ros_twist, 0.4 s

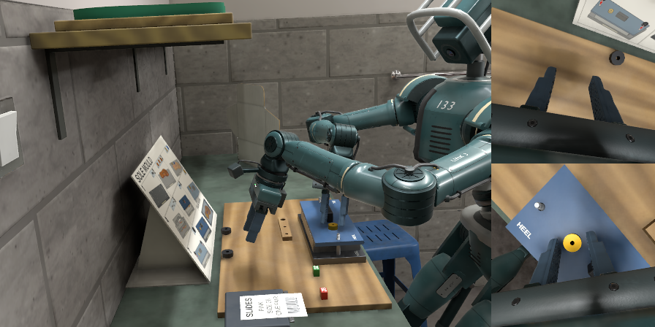R 377 43 91, 18 30 -94, 87 -50 0, 34. L 582 144 118, 36 -2 -93, 7 -100 5, 44. Base. Camera 600 1147 547, -1 -97 -26, -100 3 -5

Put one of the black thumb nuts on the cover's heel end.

right_twist: {linear: {x: 0.099, y: -0.096, z: 0.109}, angular: {x: -0.09, y: -0.04, z: -0.21}}
right_gripper: {position: 0.034}
left_twist: {linear: {x: 0.069, y: -0.110, z: -0.058}, angular: {x: 0.06, y: -0.07, z: -0.06}}
left_gripper: {position: 0.044}
cmd_vel: {linear: {x: 0.000, y: 0.000}, angular: {z: 0.000}}
